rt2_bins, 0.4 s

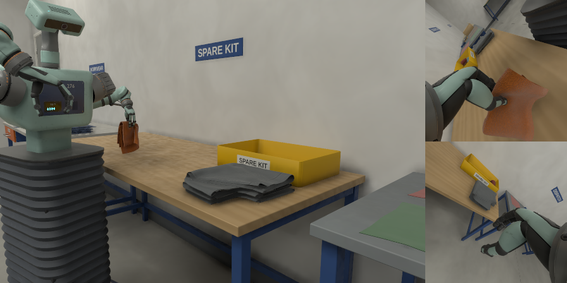R 462 -252 302, 6 7 -100, 64 76 9, 47, tips 13 10 105, 18 69 105, 4 69 105. L -75 493 163, 2 0 -100, -97 26 -2, 3, tips 13 -23 105, 18 -39 104, 3 -39 104. Base. Camera 1234 -700 349, -53 83 -16, 84 54 0

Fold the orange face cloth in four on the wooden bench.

0 128 128 128 128 128 128 107 128 128 128 128 128 128 128 128 128 134 128 134 127 128 127 255 128 128 128 128 128 128 128 128 128 128 128 128
